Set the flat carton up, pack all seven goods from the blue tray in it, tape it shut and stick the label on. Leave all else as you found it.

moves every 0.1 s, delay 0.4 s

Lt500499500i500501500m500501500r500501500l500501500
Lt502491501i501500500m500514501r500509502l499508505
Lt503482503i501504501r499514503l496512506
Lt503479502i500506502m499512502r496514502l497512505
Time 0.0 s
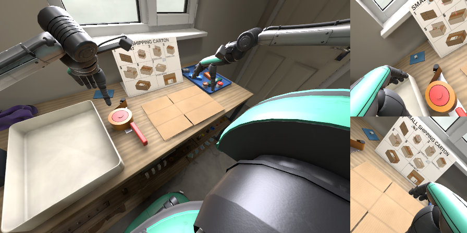C548 R538570365500600499437500578096t515488623i521606624m504606625r487607622l472604602e606500285 L443568331500600499563499422096t515512623i521394624m504394625r487393622l472396602e409540245 E461542

Lt503480500m499514499r496514501l497513504
Lt502486499i500504501m500514499r498514500l498513503
Lt501493499i500500499m501514498r501514500l499513502
Li500499499m501513497r502513499l500513501
Li500503500m501513497r502513498l502512501
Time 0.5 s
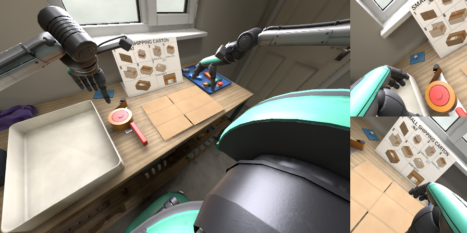C548 R538570365500600500437500578096t515488623i521606624m504606625r487607622l472604602e606500285 L443568331500600499563499422073t518492626i522399626m503409627r485408624l469409608e409540245 E461542

Li500507501m501512496r502513497l503511500
Lm500512495r501513496l504511499
Li500505500m500512494r501512496l504511498
Li500504500m500511494r501512495l504511498
Li500504500m500511493r502512494l505510497
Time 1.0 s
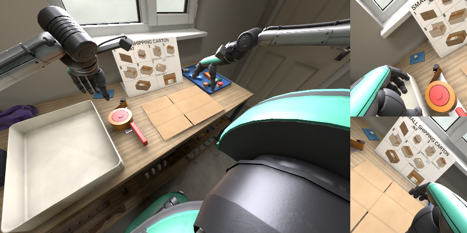C548 R538570365500600500437500578096t515488623i521606624m504606625r487607622l472604602e606500285 L443568331500600499563499422048t520482625i521405626m505434622r486432622l469432611e409540245 E461542

Li500504500m500510493r502511494l505510496e503508501
Li500503499m500510492r502511493l504510496e508520503
Li500503499m501509492r501510493l504510495e512528504
Li500502499m501508491r501510492l504509494e514530504
Lm500508491r501509492l504509494e517529504
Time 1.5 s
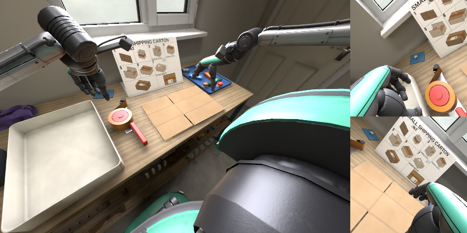C548 R538570365500600500437500578096t515488623i521606624m504606625r487607622l472604602e606500285 L443568331500600499563499422036t520482625i521412626m504450613r488450615l475447608e409540245 E461542

Lm500507491r501508491l503509493e514521502
Lm500506490r501508491l503508493
L500500499m500506490r501507491l504506494
Lm500505490r501506490l504504495
Lm500503491r501505491l504502496
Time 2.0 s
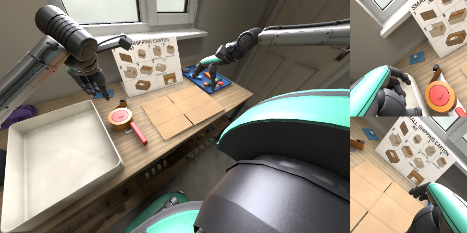C548 R538570365500600499437500578096t515488623i521606624m504606625r487607622l472604602e606500285 L443568331501600499562499422027t520482625i521416625m505464599r490466603l480463600e415554247 E461542

Rt500501500i500499500m500499500r500499500l500499500 L499500500r501503492l503500497
R495507500498507499500t500506501i500494501m500493500r500493500l500495503 L487503495500503500500m500500495r500502494l503500497e486497490
R487517502496516498500t500512501i500489501m500488500r500488500l500492504 L471509488499508499500m500499496r500501495l502500497e469495476
R481525502495521497500t500515501i500486501m500488500r500488500 L458514484498511498500m500499496r500500495l502500497e465500467
R478528502495524497500t500513500i500488500m500488500r500488500l501493503 L453518484498512498500m500498496r500500495l503500497e471507464
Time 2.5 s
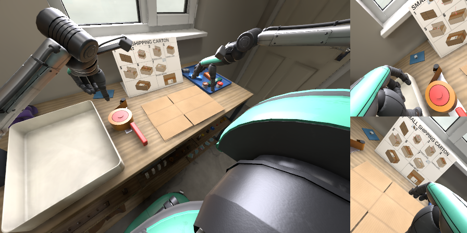C548 R538570365500600499437500578096t515488623i521606624m504606625r487607622l472604602e606500285 L443568331500600499562499422024t520482625i521416625m505472583r492476589l482472590e417556247 E461542

R478529503495525498500t500504500i500499500m500498500r500494500l501494503 L456520487499511500500r500500496l503500497
R480529504495526498500t500511500i500495500m500496500r500493500l500492503 L461521489499510501500m500498497r500500496l503500497
R482528503495525498500t500504500i500497500m500497500r500498500e487529536 L467522492499509502500m500498497r499499496l502500497
R484525503496522498500m500495500r500497500l500497500e486529531 L472522495499507504500m500498497r499499496l502499497
R485523503496521498500t500502500m500499500l500500499e480520528 L476522496499506504500m500498497r499499496l502499497
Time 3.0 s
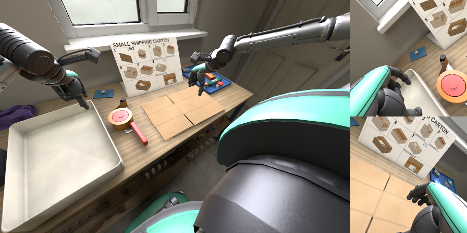C548 R531581366503599490466510594069t515505624i521589626m504590625r487590622l472594607e598496296 L425575325502600497549496413024t520482625i521416625m505470577r492476582l482473585e404557234 E461542

R485523503496521498500t501514499i500494500m500497500l500502499e470503526 L478523496498506505500m500498497r500499496l503499496
R485522502496519498500t500499500i500498500 L481522497498506505500m500498497r500499496l503500496
R490514500497511499500 L489514498m500498497r500499496l502500496
Rl499504499 L496504499500501501500m500498497r499498497l502500496
Lm500497497r499498497l502499496
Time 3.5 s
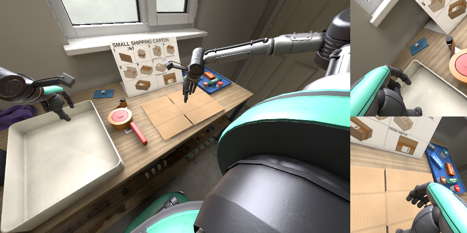C548 R521595367501598480509520598060t515511624i521586626m504587625r488586622l473584611e589509314 L409587321495600495536497407026t520482625i521416625m505467572r492475576l482473580e398560222 E461542

Lr499498497l502499496
R500500500l499503499 Lm500497498r499498497l502499496
Lm500497498r499498497l502499496
Lm500498498r499498497l502499496 B499498500
Lm500499499r500498497l502499496 B498494502
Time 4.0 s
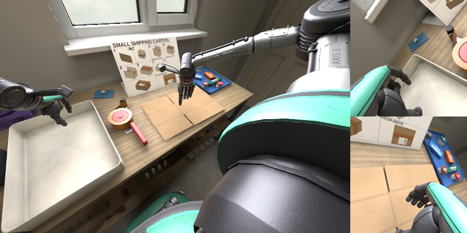C548 R518600368500597477523523595059t515510624i521584626m504585625r488585622l473585610e579507320 L405592321491599493532497405028t520482625i521416625m505463567r492473570l482473574e397561219 E461542

Lr500497498l501499496 B495488503
Lr499497498 B493482505
Lr499497498l501499497 B491476506
Lr499497498l501498497 B489470507
Lr499497497l501498497 B486466509
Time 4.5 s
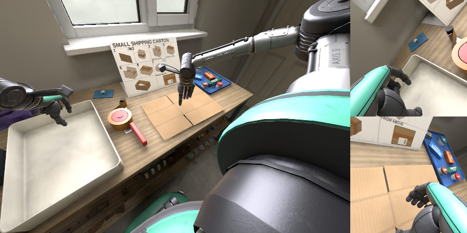C548 R518600368500597477522523595060t515509624i521584626m504585625r488585622l473584610e580507320 L405592321492599494532497405030t520482625i521416625m505460564r491469564l482472568e397562220 E461542

Lr499497498l501498497 B485462510
Lr500498498l501498497 B484458511
Ll500498497 B483454512
Ll500498497 B482452512
Ll500498497 B481451512
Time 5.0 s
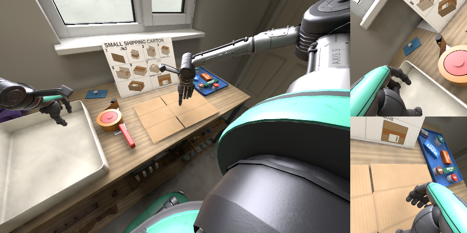C548 R518600368500597477522523595060t515509624i521584626m504585625r488585622l473584610e580507320 L405592321491599494532497405030t520482625i521416625m505460564r490464560l481469563e398561220 E461542

Ll500498497 B481451513
Ll500498497 B481451513
Ll500498497 B482452513
Ll500498498 B482454512
Ll500498498 B483457511
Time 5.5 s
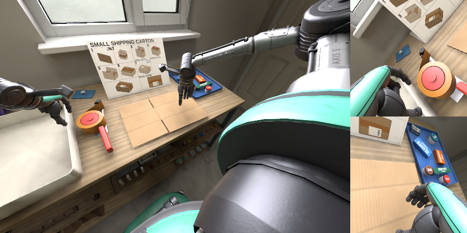C548 R518600368500597477522523595060t515509624i521584626m504585625r488585622l473584610e579507320 L405592321491599493532497405030t520482625i521416625m505460564r491462559l480466559e397561219 E461542

B485460510
Ll500499499 B486464509
B488469508
B490474507
B492479506
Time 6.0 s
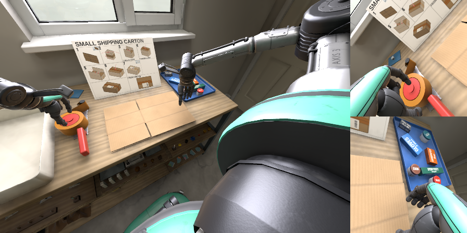C548 R518600368500597477522523595060t515509624i521584626m504585625r488585622l473584610e577507319 L404592321491599493532497405030t520482625i521416625m505460564r491463559l479463555e395561219 E461542

B494485504
B497491502
hold
hold
hold
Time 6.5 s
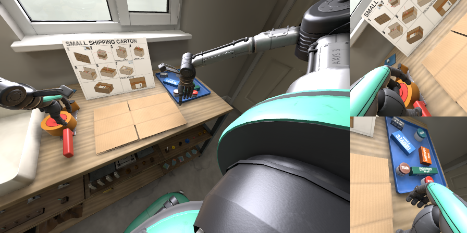C548 R518600368500597477522523595060t515509624i521584626m504585625r488585622l473584610e578507319 L404592321491599493532497405030t520482625i521416625m505460564r491463559l479463555e396561219 E461542

hold
hold
hold
hold
hold
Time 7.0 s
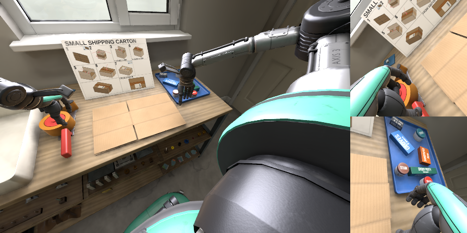C548 R518600368500597477522523595060t515509624i521584626m504585625r488585622l473584610e580507320 L405592321491599494532497405030t520482625i521416625m505460564r491463559l479463555e398561220 E461542

L498507498
L497515498
L497522498
L498524499
L499517499
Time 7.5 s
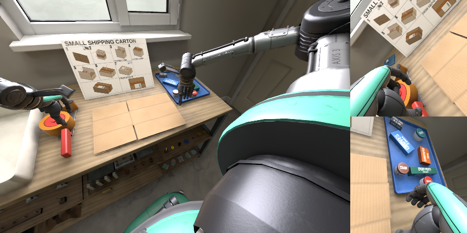C548 R518600368500597477522523595060t515509624i521584626m504585625r488585622l473584610e580507320 L405592321491599494532497405030t520482625i521416625m505460564r491463559l479463555e397561219 E461542

hold
hold
hold
hold
R499510500 L500511500500499500500
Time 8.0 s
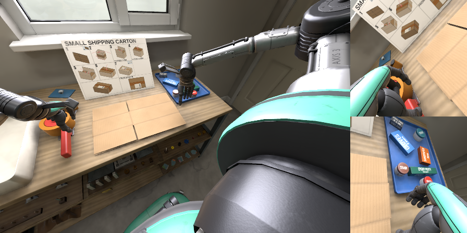C548 R518600368500597477522523595060t515509624i521584626m504585625r488585622l473584610e580507320 L403602320491599494532497405030t520482625i521416625m505460564r491463559l479463555e398565217 E461542

R498521500 L500521500
R498524500 L501524500
R498521500 L500521500
R498519499 L501519500
R499516499 L501517500
R499514499 L501514500
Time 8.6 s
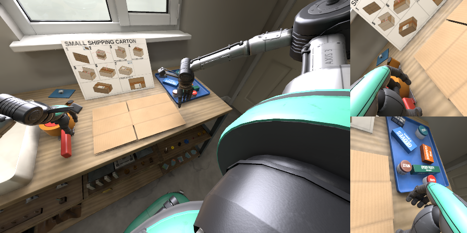C548 R517606368500597476522523595060t515509624i521584626m504585625r488585622l473584611e577508322 L403607320491599493533497406030t520482625i521416625m505460564r491463559l479463555e399567217 E461542

R499512500 L500512500
R499511500500499500500 L501511500
R499510499 L501511500
R499506499
R500504499 L500502500
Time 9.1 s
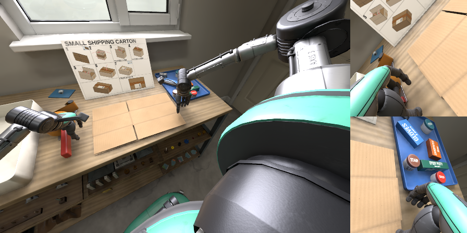C548 R516615368500597477522523595060t515509624i521584626m504585625r488585622l473584611e572510325 L404617320491599493533496406030t520482625i521416625m505460564r491463559l479463555e401571216 E461542

Ri501501500
Li499500501
R500500499499500500500i501502500
R500486499 Li499500501
R500469499i501502500
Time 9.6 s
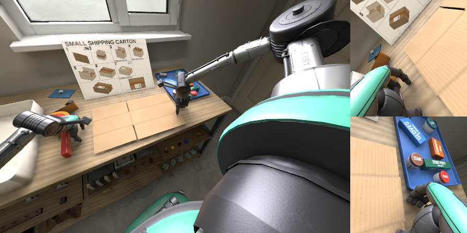C548 R516618368500597478522522595059t515509624i520583625m504585625r488585622l473584611e570512327 L404620320491599494533497405030t520482625i521416625m505460564r491463559l479463555e402572216 E461542

R500459500i500501500 Li500498500
R500462499i500499500 Li501497499
R500477500 Li502494498
R500492500i500499500
hold
Li500499500
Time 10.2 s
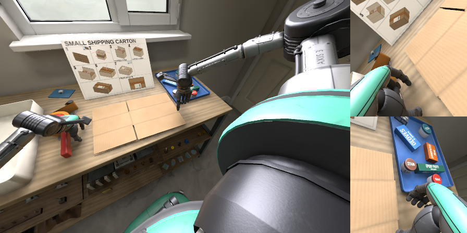C548 R516607368500597477522522595060t515509624i521585625m504585625r488585622l473584611e576508323 L404620320491599494532497405029t520482625i520417626m505460564r491463559l479463555e402572216 E461542

Li499502501
R502499502501501500500 Li498506502
R509497505501502500500 Li498506502
R518495508502503499500 Li498506502
R525494511503504499500e522513491 Li499507501
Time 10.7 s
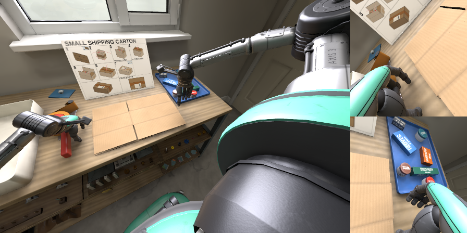C548 R516601367500597477522523595060t515509624i521584625m504585625r488585622l473584611e578507321 L404620320491599494533497406031t520482625i522413624m505460564r491463559l479463555e402572216 E461542

R530494511503505499500e527522489 Li500506499
R532498509502506499500e529528487 Li501499499
R529502506501505499500e525535488 Li503494498
R521507502500504499500e521543489 Li504494498
R511512498499502499500e513549492 Li504494498
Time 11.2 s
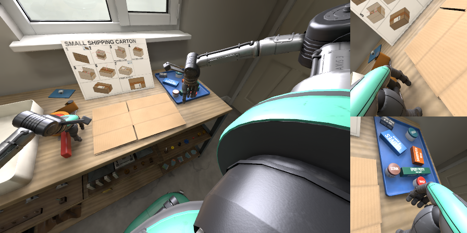C548 R524599372500598480527519594060t515509624i521584625m504585625r488585622l473584610e584510319 L404620320491599494532497405029t520482625i520417627m505460564r491463559l479463555e402572216 E461542

R499514494498501500500e507551493 Li502496499
R488514492497499500500e498552497 Li499498501
R476511491498496501500e489549501 Li496505502
R469508492499495501500e483543504 Li494506502
R468505492499494500500 Li494506501
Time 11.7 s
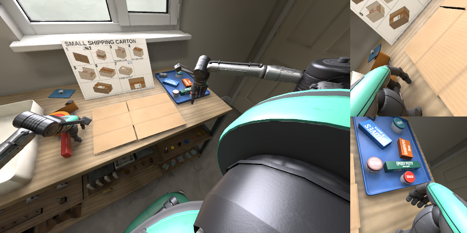C548 R535603373499598480533519592060t515509624i521584625m504585625r488585622l473584610e597536312 L404621320491599494533497406031t520482625i524413624m505460564r491463559l479463555e402572216 E461542

R470501493499494500500 Li496507501
R476499495500496501500 Li500505500
R484499497500498501500 Li504503500
R493499498 Li505497499
R499500499500499500500 Li506494499
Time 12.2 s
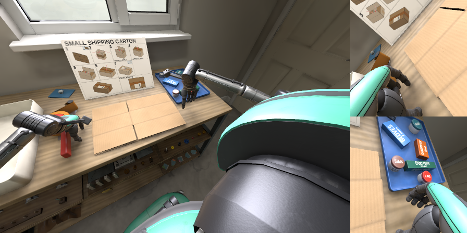C548 R521607369500597477525522594060t515509624i521584625m504585625r488585622l473584610e591555313 L404620320491599494532497405029t520482625i517417626m505460564r491463559l479463555e402572216 E461542

Li506495498
R500500500 Li505493498
Li502495499
R500505500 Li497498501
R500513500 Li494505502
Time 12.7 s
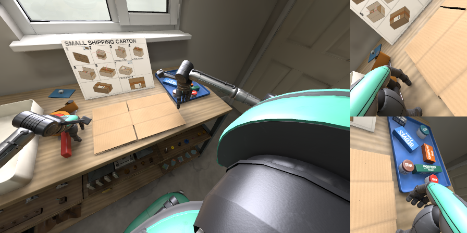C548 R516606368500597477522522595060t515509624i521584625m504585625r488585622l473584610e586560314 L404620320491599494533497406029t520482625i522416625m505460564r491463559l479463555e402572216 E461542

R500517500 Li494505502
R500516500500501500500 Li494506502
R500513500 Li496507501
R500512500 Li499507500
R500511500 Li503503499
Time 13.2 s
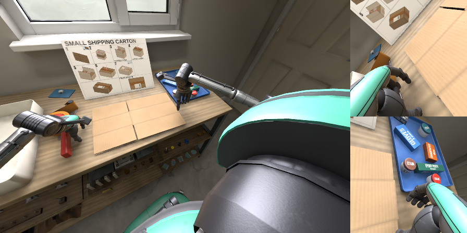C548 R516610367500597477522523595060t515509624i521584625m504585625r488585622l473584610e586561314 L404620320491599494532497405031t520482625i521413625m505460564r491463559l479463555e402572216 E461542

R500510500 Li505496499
R500507500 Li506494499
Li506494499
Li505494498
Ri500501500 Li502496499
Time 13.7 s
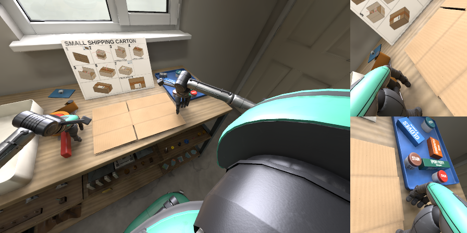C548 R516617368500597477523523595060t515509624i521584625m504585625r488585622l473584610e585564313 L404620320491599494533497405028t520482625i519419626m505460564r491463559l479463555e402572216 E461542

R500502499 Li498499500
R497502498 Li494505502
R493502496i500502501
R489502495 Li494506502
R488502494 Li496507501
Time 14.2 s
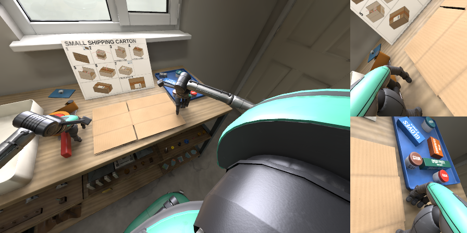C548 R516618368500597478523522595059t515509624i521583625m504585625r488585622l473584610e585564313 L404620320491599494533497406031t520482625i525412624m505460564r491463559l479463555e402572216 E461542

R488503493 Li498506500
R488503494i501499500 Li503503499
R489503501i501498500 Li505497499
R492503511i502497500 Li505494499
R493503513 L504500502i506494499
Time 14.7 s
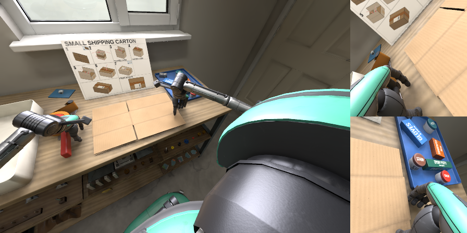C548 R511618366500598478523521595061t515509624i520587626m504585625r488585622l473585610e582567313 L404620320491599494532497405028t520482625i517419626m505460564r491463559l479463555e402572216 E461542

R492502509 L508500504i506493499e501497505
R492499503 L509499505i503495499
R492494499499499501500i501503500m500502500 L505499504i498499500
R492489497m500501500 L505500502i494504501
R491485495 L505499502i494506502
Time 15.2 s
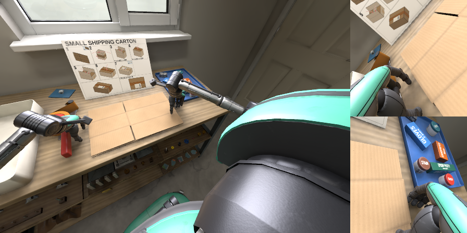C548 R507618369500597478523522595058t515509624i521581625m504583625r488585622l473585610e578569315 L405620321491599494533497405030t520482625i524414625m505460564r491463559l479463555e402572216 E461542

R489487494 L506500502i495506502
R488492494i501495500 L507500503i499506501
R488496495i501493500 L508500503i505503500
R488498494i502489500l499502499 L509500503i505499499
R495495497i503485501l499503499 L510501503i505494499
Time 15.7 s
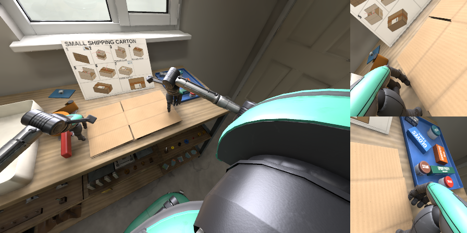C548 R504614368500597477523522595062t515509624i521589625m504584625r488585622l473585610e574570316 L407620322491599493533497406029t520482625i517417626m505460564r491463559l479463555e402572218 E461542

R504489501i504482501 Li505494499
R512484505500498504500i504479501 L510500503i505493499
R515481506501499507500i504480500 L510500503i506494499
R514478505500501510500i504484500 L510500504501502498500i506496500
R511476504497502512500i504489500 L510499504i506500502
